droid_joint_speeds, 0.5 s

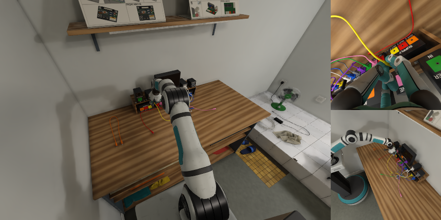R joints 9 57 59 5 44 -14, 838 -108 126, 35 1 -94, 94 3 35, 22, tips 0 28 100, 12 -5 149, 14 9 148, -8 11 147, -9 -3 147. Torso joints 683. Base. Camera 20 152 835, 67 -30 -68, -41 -91 0

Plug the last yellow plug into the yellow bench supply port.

[-0.03, 0.04, 0.14, 0.01, -0.28, 0.10, 0.95, 0.000, 0.000, 0.000, 0.000, 0.000, 0.000, 0.000, 0.000, 0.000, 0.000, 0.000, 0.000, 0.000, 0.000, 0.000, 0.000, 0.000, 0.000, 0.000]
